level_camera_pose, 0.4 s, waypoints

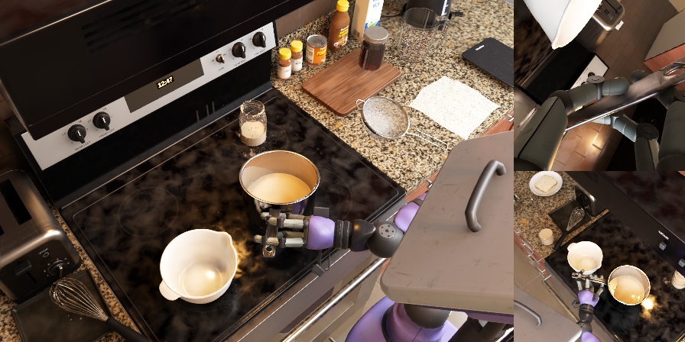R 6 877 545, -98 7 16, -16 -75 -64, 6, tips 19 19 127, 18 41 146, -18 -5 131, -18 -41 148. Camera 1975, -1 78 62, 100 1 0
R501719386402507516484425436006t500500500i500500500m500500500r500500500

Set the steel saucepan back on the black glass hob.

R506726376401509514483435426000t498509491i500484498m500497500r500510499
